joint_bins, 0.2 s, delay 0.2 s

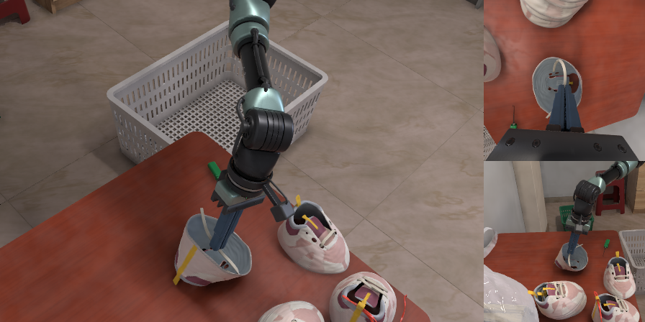R joints -38 32 -66 70 15 -78 154, 211 459 86, 22 15 -96, 79 55 27, 1. Torso joints 589. Camera 265 1005 903, -9 -66 -74, -99 2 10

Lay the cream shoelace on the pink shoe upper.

121 128 129 110 124 145 131 0 128
